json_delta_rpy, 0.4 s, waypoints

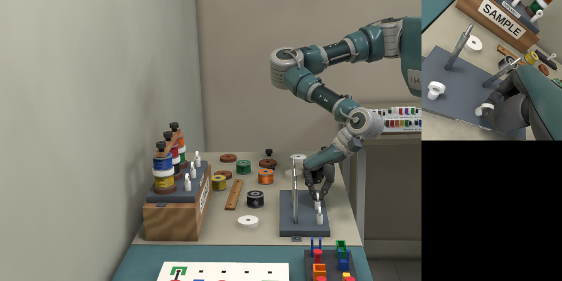R 461 17 55, 5 -2 -100, 75 -66 5, 0, tips 15 38 124, 17 51 125, 7 45 63, -11 42 56, -22 41 51. Base. Camera 1220 1091 620, -38 -87 -30, -91 42 -6

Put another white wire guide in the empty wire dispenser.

{"arm": {"position": {"x": -0.5, "y": 0.3, "z": 14.0}, "thumb": {"thumb_x": 0.6, "thumb_y": -3.4, "thumb_z": -0.1}, "index": {"index_x": 0.3, "index_y": 4.4, "index_z": 0.5}, "middle": {"middle_x": 0.0, "middle_y": -0.5, "middle_z": 0.4}, "ring": {"ring_x": -0.2, "ring_y": 0.2, "ring_z": -0.1}, "little": {"little_x": 0.9, "little_y": 0.0, "little_z": 0.6}}, "base": {"forward": 0.0, "left": -0.2, "turn_left": 0.0}}
